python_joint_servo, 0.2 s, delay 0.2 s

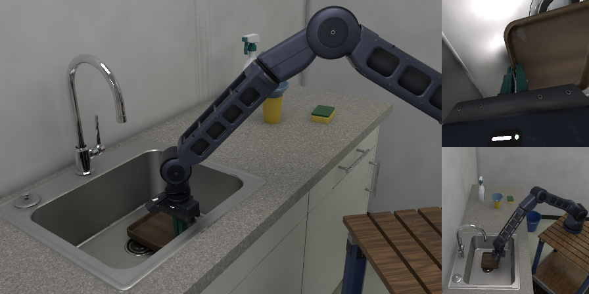R joints -60 56 19 83 -22 44 -47, 396 716 768, 0 0 -100, 71 70 0, 5. Camera -642 737 1546, 89 -12 -44, -14 -99 -2
arm.servo_j([-1.053, 0.975, 0.327, 1.453, -0.390, 0.775, -0.827])
arm.gripper.move(0.005)

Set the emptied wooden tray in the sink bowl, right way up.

arm.servo_j([-1.055, 0.980, 0.324, 1.454, -0.394, 0.765, -0.824])
arm.gripper.move(0.000)
